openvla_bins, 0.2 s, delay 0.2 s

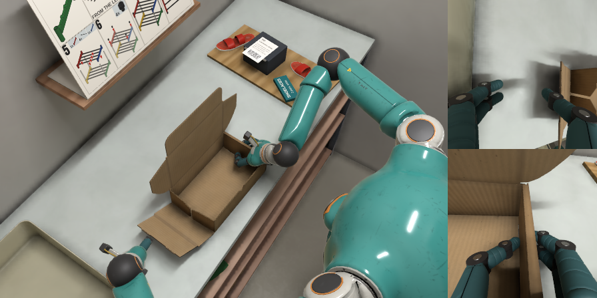R 53 11 1412, -50 -2 87, 60 -73 33, 6, tips 0 -11 143, 12 13 146, -12 11 146. L -229 288 1159, -9 13 99, 56 -82 16, 63, tips 0 41 146, 12 -39 147, -12 -39 147. Base. Camera 1195, 0 -57 -82

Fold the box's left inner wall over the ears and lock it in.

128 128 128 128 128 128 0 128 128 128 128 128 128 128 128 128 128 128 128 128 128 128 128 128 128 128 128 128 128 128 128 128 128 128 128
